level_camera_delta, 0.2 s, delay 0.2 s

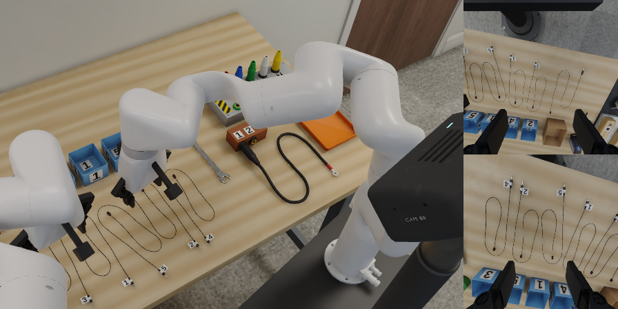R -82 1041 720, 1 100 0, -66 1 -75, 72. L -220 962 536, 0 100 0, -70 0 -71, 89. Camera 1193, 9 78 62, 99 -11 0

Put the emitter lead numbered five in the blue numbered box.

R460583490500496501500 L500500500500500500500
